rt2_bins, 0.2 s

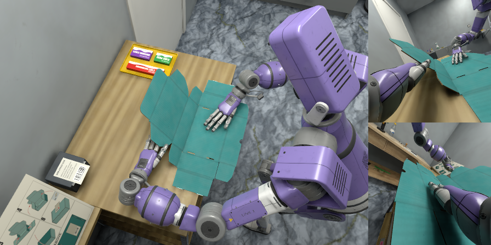R 377 -86 818, 12 28 -95, 34 89 30, 30, tips 55 104 75, 26 144 97, 4 154 100, -18 145 97. L 542 212 895, -13 -46 -88, -26 87 -42, 30, tips 55 -104 74, 25 -144 96, 5 -153 102, -18 -145 97. Base. Camera 266 554 1994, 20 -43 -88, -92 -40 -2

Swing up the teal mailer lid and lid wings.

0 128 128 128 128 128 128 215 128 128 128 128 128 128 128 128 129 128 128 128 110 128 142 129 151 121 174 128 128 128 128 128 128 128 128 128 128 128 128 128 128 128
